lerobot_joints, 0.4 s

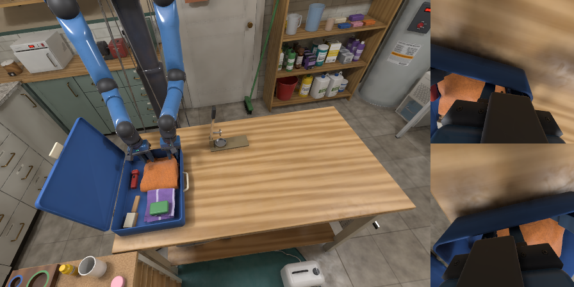R joints -22 17 71 6 -84 -158, 513 -15 32, 3 13 -99, 0 99 13, 28. L joints -10 12 78 6 -87 -167, 513 116 31, 4 -11 -99, -5 99 -11, 28. Torso joints 832. Base. Camera 1174 319 837, -66 2 -75, 13 99 -8
{"right_j1.pos": -22.1, "right_j2.pos": 17.3, "right_j3.pos": 70.7, "right_j4.pos": 6.0, "right_j5.pos": -83.7, "right_j6.pos": -157.9, "right_grip.pos": 30, "left_j1.pos": -10.1, "left_j2.pos": 12.2, "left_j3.pos": 77.8, "left_j4.pos": 5.6, "left_j5.pos": -86.6, "left_j6.pos": -166.8, "left_grip.pos": 30, "t1.pos": 832.5, "forward.pos": 0.0, "left.pos": 0.0, "turn_left.pos": 0.0}

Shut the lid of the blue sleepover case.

{"right_j1.pos": -22.3, "right_j2.pos": 16.7, "right_j3.pos": 76.4, "right_j4.pos": 5.1, "right_j5.pos": -88.2, "right_j6.pos": -157.3, "right_grip.pos": 30, "left_j1.pos": -10.0, "left_j2.pos": 12.3, "left_j3.pos": 82.8, "left_j4.pos": 5.4, "left_j5.pos": -92.0, "left_j6.pos": -165.6, "left_grip.pos": 33, "t1.pos": 832.5, "forward.pos": 0.0, "left.pos": -0.2, "turn_left.pos": 0.0}
